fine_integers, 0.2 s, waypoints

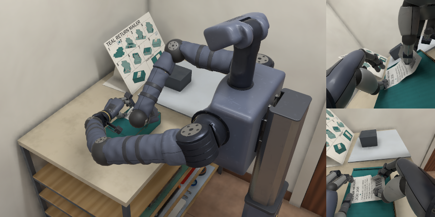R 500 -98 920, 60 -26 -75, -35 -94 4, 22, tips 15 29 124, 24 65 125, 6 66 125, -10 40 65, -22 39 56. L 586 -91 912, 4 -70 -71, -4 71 -70, 26, tips 15 -29 123, 24 -70 125, 6 -70 125, -10 -40 66, -21 -39 60. Base. Camera -250 897 1980, 42 -65 -64, -84 -54 0
50032,-9760,91990,27547,-4779,10223,2161,1480,2864,12411,2350,6496,12490,639,6553,12502,-995,4027,6474,-2163,3942,5621,58577,-9125,91239,-881,28890,-11785,2610,1535,-2859,12342,2411,-6959,12530,602,-6979,12515,-1003,-4038,6621,-2148,-3872,5973,0,0,0

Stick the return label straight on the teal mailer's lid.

50127,-9751,91987,27595,-4786,10091,2135,1441,2840,12499,2358,6456,12600,639,6453,12502,-987,4082,6462,-2156,3948,5897,58565,-9090,90981,-890,28927,-11752,3961,1441,-1473,12555,2409,-6964,12529,600,-6983,12512,-1005,-4046,6630,-2125,-3869,5976,28,-4,-2
